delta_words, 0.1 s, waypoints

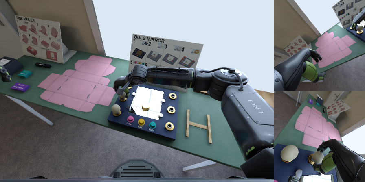R -80 523 393, 0 100 0, -80 0 60, 46, tips 15 16 124, 23 77 125, 6 77 126, -10 41 66, -21 39 59. L -481 302 263, 1 100 1, -19 1 -98, 45, tips 15 -16 125, 24 -77 125, 6 -77 125, -10 -40 66, -22 -39 59. Base. Head 0 52. Camera 611, 0 79 62, 100 0 0

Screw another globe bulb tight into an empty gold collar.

R left 23 near 4 tipaway 0 close 1t500500500i500500500m500500500r500500499l500500500 L right 1 near 1 tipaway 0 close 2t500500500i500500500m500501500r500500500l500500500 B500500500 E504499
